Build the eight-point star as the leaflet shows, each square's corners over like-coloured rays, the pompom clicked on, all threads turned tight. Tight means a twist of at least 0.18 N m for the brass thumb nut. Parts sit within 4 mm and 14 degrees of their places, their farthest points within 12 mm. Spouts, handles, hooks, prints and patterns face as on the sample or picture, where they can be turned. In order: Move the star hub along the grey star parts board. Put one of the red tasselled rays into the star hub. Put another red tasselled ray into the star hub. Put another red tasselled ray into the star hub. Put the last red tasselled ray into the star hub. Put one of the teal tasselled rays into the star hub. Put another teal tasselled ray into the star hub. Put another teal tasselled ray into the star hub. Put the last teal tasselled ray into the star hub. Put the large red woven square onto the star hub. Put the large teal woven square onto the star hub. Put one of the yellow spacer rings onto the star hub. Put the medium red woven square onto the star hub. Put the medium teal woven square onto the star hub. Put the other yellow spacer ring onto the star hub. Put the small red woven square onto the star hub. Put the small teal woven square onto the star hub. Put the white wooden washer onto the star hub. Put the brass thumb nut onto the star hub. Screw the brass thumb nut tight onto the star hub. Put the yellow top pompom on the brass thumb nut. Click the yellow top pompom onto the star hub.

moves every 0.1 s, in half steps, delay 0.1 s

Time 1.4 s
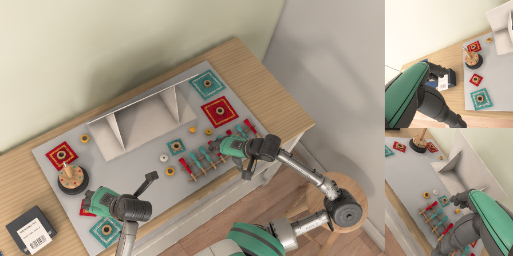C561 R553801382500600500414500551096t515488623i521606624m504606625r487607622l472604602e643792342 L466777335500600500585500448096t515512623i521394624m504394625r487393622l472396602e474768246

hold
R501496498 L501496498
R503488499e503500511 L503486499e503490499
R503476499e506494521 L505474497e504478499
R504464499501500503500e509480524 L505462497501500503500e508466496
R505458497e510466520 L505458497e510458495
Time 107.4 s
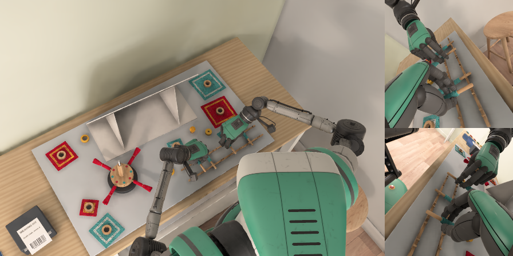C561 R565850423490599493418488444008t515536625i524558626m506559625r490540560l479540554e654781399 L536847403510599507420513441008t514467624i524445626m506444625r490460560l479460555e492811307

R441470480497538491500 L418474428503468499500r500499497l500499498
R425486472498552487500 L404480418503464499500e466496382
R413496469497560484500r500501499l500501499 L399484414501462498500e470486375
R410496467497562484500 L397484413503462499500r499499499l500499499e474472376
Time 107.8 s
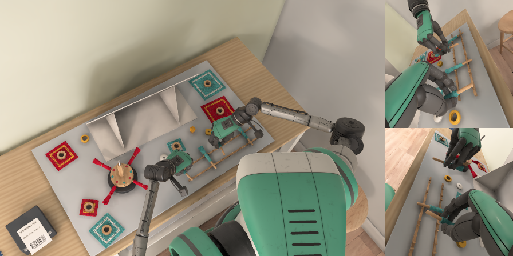C561 R555844419495600493406493467008t515536625i524558626m506559625r490541557l478541552e653781400 L520840391509599512433514427008t514467624i524445626m506444625r490459557l479460552e484810288

R408496467496564486500 L397484413503462499500
R408496465496566486500r499501499 L397484415502460501500
R408496465496566486500 L393486420502460501500r500498499l500499499
R407496469497566484500 L388488429503458499500e496442405
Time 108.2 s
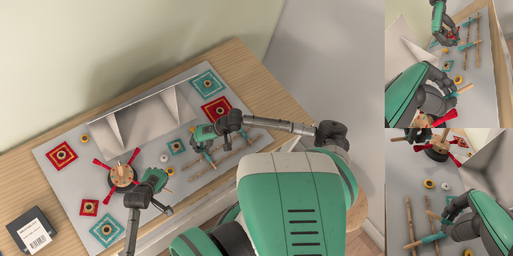C561 R534843412503599489401505515008t515536625i524558626m506559625r490542556l478541551e642788402 L497836371505599516459517410008t514467624i524445626m506444625r490458556l478459551e479802262

R408498467497566484500 L380494450503456499500e507460431
R408496467497564484500 L372500473503454499500
R410498466497564484500 L368508499502454501500
R410498467497564482500 L370514520502456501500
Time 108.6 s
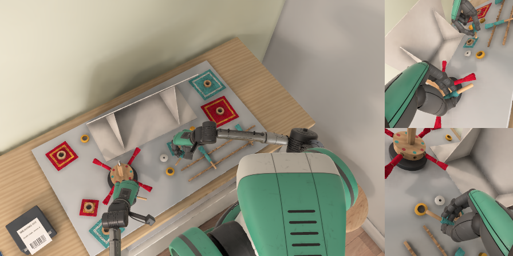C561 R518842406507598483416515552008t515536625i524558626m506559625r489543556l478542551e621799400 L476835363502598519484519403008t514467624i524445626m506444625r490457556l478458551e479793248

R412500466497564482500 L374520540504458501500
R413498469497562484500e368494461 L379522552504460501500
R424504470496554486500e384486462 L389522553502462501500
R436510476497542489500 L407522550502466501500
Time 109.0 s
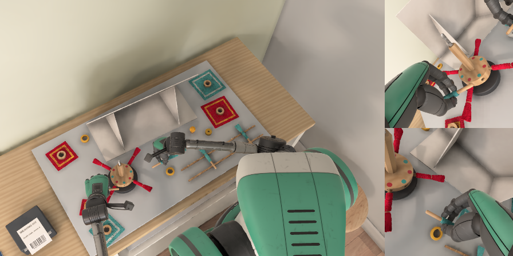C561 R498842399509596475453526584008t515536625i524558626m506559625r489543556l478542551e594802393 L447839371496598521516521404008t514467624i524445626m506444625r490456556l478458551e478799256

R455526482498526493500 L439534540502476501500
R470532489501514498500 L472542529502486501500
R482532492 L497544516
R489524494e489494496 L508534509501496503500
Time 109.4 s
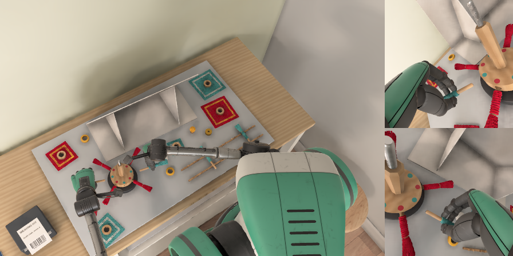C561 R489847395509596472469529591008t515536625i524558626m506559625r489543556l478542551e579800387 L436846378493598521530522407008t514467624i524445626m506444625r490456556l478458551e479804268

R496514499500500500500e494492505 L510520503
L506508502
hold
hold
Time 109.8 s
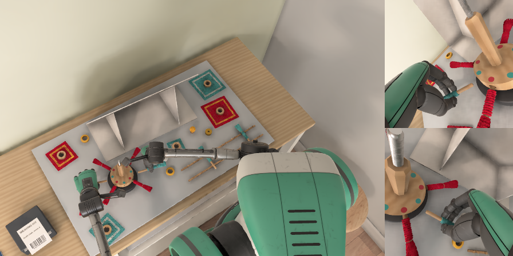C561 R488850395509596472469529591008t515536625i524558626m506559625r489543556l478542551e577799387 L437849379492597521531523408008t514467624i524445626m506444625r490456556l478458551e481806269

R494498498500502500500 L503500503502500494500
R488500498499504502500e489490503 L508502507503498490500
R484500499499506502500e486486506 L510502507504496489500
R483500501499506502500e486484506 L511502506503498490500
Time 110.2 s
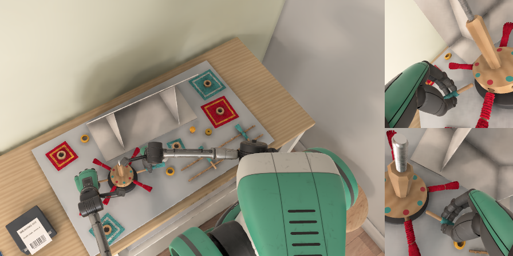C561 R486850395508596472471529591008t515536625i524558626m506559625r489543556l478542551e576798387 L438850380496597523533523408008t514467624i524445626m506444625r490456556l478458551e481806269

R484498497499504502500e485486502 L511500506502498494500
R486496498e487486502 L513498506
R489498496t504519493e489486503 L513498504
R490500497e490488505 L510500503
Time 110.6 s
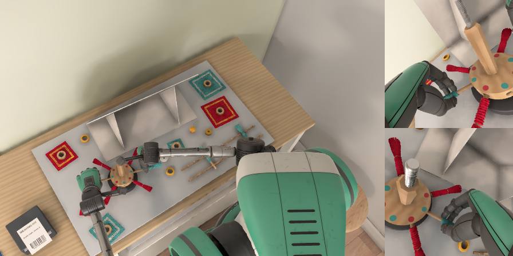C561 R483850394507596471473529592008t515536625i524558626m506559625r489543556l478542551e573795387 L441850381499597524535522409008t514467624i524445626m506444625r490456556l478458551e482807270

R492498498 L506500502
hold
hold
hold
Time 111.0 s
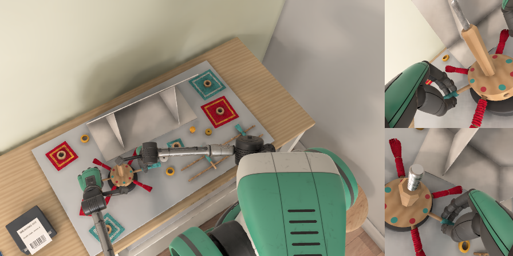C561 R483850394507596471473530592007t514536624i524557626m506559625r489543556l478542551e572793388 L441850381499597524535522409008t514467624i524445626m506444625r490456556l478458551e483808270

R497498495t506528488i497485494m499487494 L504498499t504474489i497515494m500512494r500501501l500501501
R497496495t507536482i496481492m499483491e500494506 L505498497t506466483i496519491m499516491
R495496494e497488510 Lt506465483
R491496495t507536482i495481491e494486506 L506500500i497521491m501517491r500499499l501500500
R490498493499500502500m496483491e491486503 L506498502t508465483
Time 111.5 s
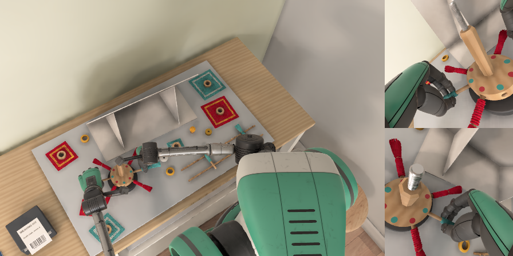C561 R483850394507596471473529592006t514536624i525557626m509559625r489543556l478542551e572792389 L442849381499597523535522409007t512466624i518445626m500445625r490458557l478459552e483808270

R486498491e489486501 L510500503
R486498491e489486501 L513500504
R488496492t510536481e487488500 L515502505
R489496494e489488501 L513500504
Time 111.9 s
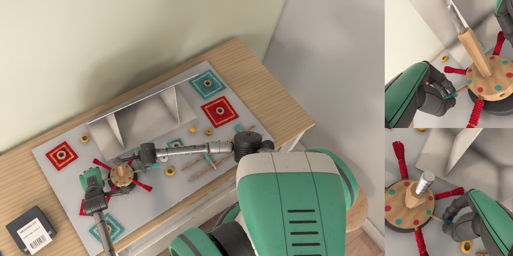C561 R481850393507596471474529592006t512536624i521557625m509558625r489543556l478542551e570790390 L443849381499597524535522409007t512467624i520445626m500445625r490457556l478459551e483808270

R489498494e489488501 L511500504
R489498494
hold
hold
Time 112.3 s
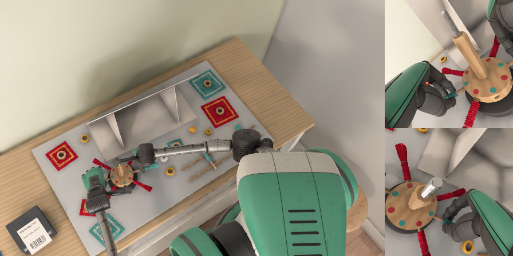C561 R480850393507596471473529592006t512537624i521557625m509559625r489543556l478542551e569787390 L445849382499597523535522409007t512467624i520445626m501445625r490457556l478459551e484808270

Rt511536482m496482491 Lt506465483i499521490
Rt512537480i499480491m496481490 L503500503t507463482m504517491
R497498497t512539479i499479491 L505500504t507462481i498522489m504518490
R495498496m502483491e495492503 L509500505m502518490
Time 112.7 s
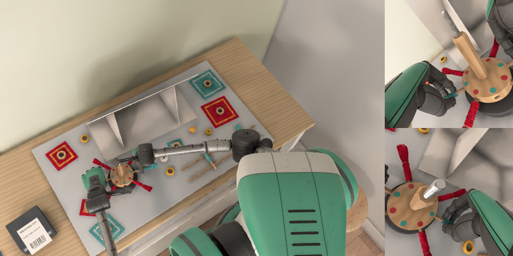C561 R479850393507596471473530592006t512536624i521557625m503558625r489543556l478542551e568787390 L445849382499597523535522409007t512467624i522445626m501445625r490457556l478459551e484808270

R490498493t509540478m496481489e489486503 L511500504t506462480m499517490
R487496494e487484500 L514500502
R485496493e487486496 L516500503501502498500
R485498493e485486495 L516500503
